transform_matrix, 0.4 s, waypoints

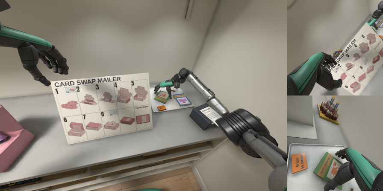R 662 -207 33, 1 0 -100, 58 81 0, 96, tips 15 -12 123, 21 105 124, 4 106 125, -13 107 122, -27 101 104. L 442 235 335, 0 1 -100, -98 20 0, 51, tips 15 -14 124, 21 -80 125, 4 -81 125, -13 -81 122, -28 -83 109. Base. Head -6 33. Camera 150 -9 489, 75 -8 -66, -10 -99 1
right matrix: -0.814 0.580 0.008 0.662 0.580 0.814 -0.003 -0.207 -0.008 0.003 -1.000 0.033; gripper: 0.096; thumb: 0.015 -0.012 0.123; index: 0.021 0.105 0.124; middle: 0.004 0.106 0.125; ring: -0.013 0.107 0.122; little: -0.027 0.101 0.104
left matrix: -0.201 -0.980 0.002 0.442 -0.979 0.201 0.010 0.235 -0.010 0.000 -1.000 0.335; gripper: 0.051; thumb: 0.015 -0.014 0.124; index: 0.021 -0.080 0.125; middle: 0.004 -0.081 0.125; ring: -0.013 -0.081 0.122; little: -0.028 -0.083 0.109
base: 0.000 0.000 0.000
head: -0.102 0.579

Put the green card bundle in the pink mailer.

right matrix: -0.815 0.580 0.010 0.661 0.580 0.815 -0.003 -0.207 -0.010 0.003 -1.000 0.020; index: 0.021 0.106 0.124; ring: -0.013 0.106 0.122; little: -0.028 0.105 0.102
left gripper: 0.052; ring: -0.013 -0.080 0.122
head: -0.099 0.579
